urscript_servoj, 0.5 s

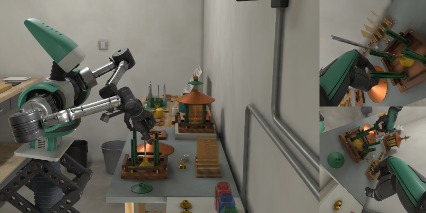R joints 118 86 -97 109 126 -68 -87, 471 -297 241, 46 6 -89, -13 99 0, 23, tips 15 21 124, 15 73 125, 7 43 74, -10 40 66, -21 39 60. L joints 126 19 -105 127 76 -98 98, 383 33 182, 0 35 -94, -100 -1 -1, 5, tips 16 -32 124, 16 -58 125, 7 -45 62, -10 -43 56, -22 -42 51. Torso joints 225. Base. Camera 573 -1692 700, -4 97 -23, 100 4 -1
servoj([2.0533, 1.4964, -1.6923, 1.8955, 2.2053, -1.1898, -1.5171]) # right
rq_move(194) # right
set_thumb([0.015, 0.021, 0.124]) # right
set_index([0.015, 0.073, 0.125]) # right
set_middle([0.007, 0.043, 0.074]) # right
set_ring([-0.010, 0.040, 0.066]) # right
set_little([-0.021, 0.039, 0.060]) # right
servoj([2.2004, 0.3353, -1.8324, 2.2085, 1.3212, -1.7041, 1.7110]) # left
rq_move(243) # left
set_thumb([0.016, -0.032, 0.124]) # left
set_index([0.016, -0.058, 0.125]) # left
set_middle([0.007, -0.045, 0.062]) # left
set_ring([-0.010, -0.043, 0.056]) # left
set_little([-0.022, -0.042, 0.051]) # left
set_torso([0.225])
set_base([0.000, 0.000, 0.0000])

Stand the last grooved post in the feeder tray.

servoj([2.0513, 1.4964, -1.6940, 1.8952, 2.2053, -1.1879, -1.5191]) # right
rq_move(193) # right
set_thumb([0.015, 0.020, 0.124]) # right
set_middle([0.007, 0.044, 0.074]) # right
set_little([-0.021, 0.039, 0.059]) # right
servoj([2.1976, 0.3285, -1.8403, 2.2067, 1.3153, -1.7063, 1.7194]) # left
rq_move(255) # left
set_thumb([0.017, -0.042, 0.121]) # left
set_index([0.017, -0.049, 0.122]) # left
set_ring([-0.010, -0.042, 0.056]) # left
set_little([-0.022, -0.041, 0.051]) # left
set_torso([0.226])
set_base([0.000, 0.000, 0.0002])
